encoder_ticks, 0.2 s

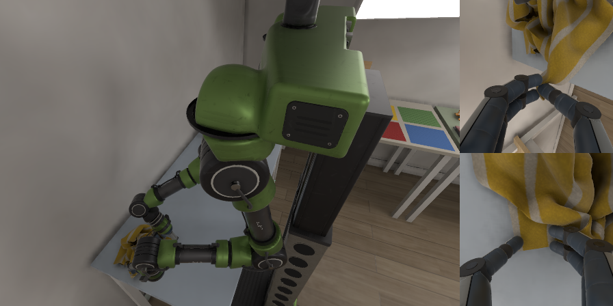R joints -43 35 34 26 -99 39, 419 154 818, 1 0 -100, 100 1 1, 33, tips 0 -26 145, 12 24 147, -12 25 147. L joints 25 -22 119 2 -92 -24, 410 326 921, 71 1 -70, -70 -1 -71, 0, tips 0 10 144, 12 -1 146, -12 -2 145. Torso joints 743. Base. Camera -23 502 1760, 28 -70 -66, -93 -37 0
1564,2449,2432,2341,916,2494,33,0,-26,145,12,24,147,-12,25,147,2333,1802,3402,2071,997,1772,0,0,10,144,12,-1,146,-12,-2,145,743,0,0,2048

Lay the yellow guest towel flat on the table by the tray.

1564,2457,2411,2340,928,2488,33,0,-26,145,12,25,146,-12,25,147,2333,1802,3401,2071,998,1772,0,0,-14,131,12,19,135,-12,16,136,743,0,0,2048
